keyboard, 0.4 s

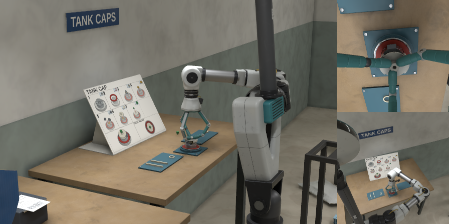R 98 698 2147, 1 100 -2, 48 -2 -88, 11, tips 0 -9 167, 11 7 168, -12 7 168. Base. Camera 731, 0 25 97, 100 0 0

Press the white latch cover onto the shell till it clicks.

> f9 k1 l1 x11
